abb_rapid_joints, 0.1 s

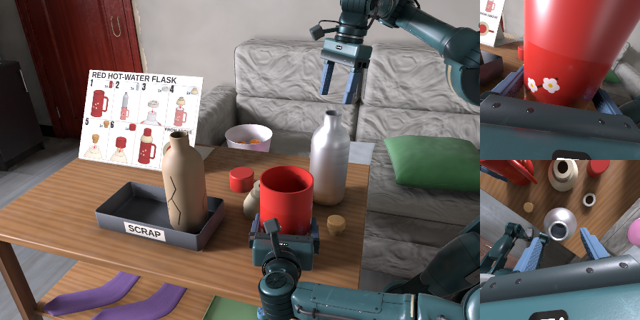R joints 127 66 -104 123 -72 89 -152, 380 -250 291, 18 9 -98, 47 -88 0, 69. L joints 51 14 -55 47 137 -75 79, 524 -31 90, -18 -98 -6, -98 18 -1, 105. Torso joints 342. Base. Camera 620 603 596, -1 -88 -48, -100 3 -4
T_ROB_R: MoveAbsJ [127.5,66.5,-104.2,122.9,-72.1,88.9,-152.2], vmax, fine, tool0;
T_ROB_R: g_MoveTo 69.2;
T_ROB_L: MoveAbsJ [50.5,13.6,-55.2,47.1,136.7,-74.6,79.3], vmax, fine, tool0;
T_ROB_L: g_MoveTo 104.9;
Set_torso [341.9];
Set_base [0.0,0.0,0.0];

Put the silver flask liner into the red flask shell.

T_ROB_R: MoveAbsJ [126.3,66.0,-104.7,122.9,-73.2,87.8,-151.9], vmax, fine, tool0;
T_ROB_L: MoveAbsJ [50.6,13.6,-55.3,47.0,136.7,-74.6,79.3], vmax, fine, tool0;
T_ROB_L: g_MoveTo 95.3;
